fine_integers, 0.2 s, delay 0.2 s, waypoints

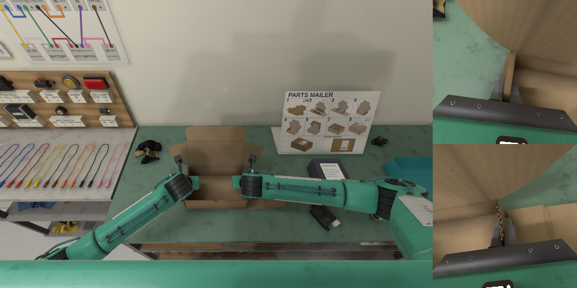R 527 -116 18, 56 0 -83, 1 -100 0, 2. L 517 119 33, 58 0 -82, 1 -100 0, 9. Base. Head 0 50. Camera 127 0 738, 64 0 -77, 0 -100 0
52680,-11566,1849,-30008,-162,-9244,234,51708,11948,3289,29923,151,9513,879,0,0,0,12,8733

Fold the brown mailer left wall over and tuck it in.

52512,-11410,274,-29960,-386,-9216,0,52225,12016,2549,29795,374,10222,839,15,12,12,9,8727
